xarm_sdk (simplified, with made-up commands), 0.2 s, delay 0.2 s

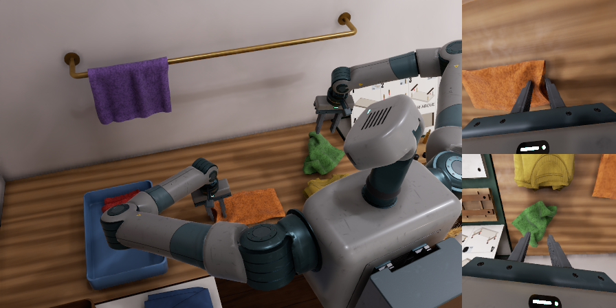R 615 -323 983, 14 -2 -99, 34 94 3, 46. L 537 158 816, -3 -15 -99, 17 97 -15, 34. Base. Camera -296 489 2099, 62 -29 -73, -42 -91 0
right.set_servo_cartesian([615.2, -323.4, 983.3, 178.2, 7.9, 159.8])
right.set_gripper_position(303)
left.set_servo_cartesian([536.9, 157.9, 816.1, -171.5, -0.2, 170.0])
left.set_gripper_position(227)
base.move(0.0, 0.0, 0.0)

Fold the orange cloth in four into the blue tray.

right.set_servo_cartesian([615.3, -323.5, 983.3, 178.2, 7.9, 159.8])
left.set_servo_cartesian([536.8, 156.3, 814.1, -171.0, 0.1, 170.0])
left.set_gripper_position(188)
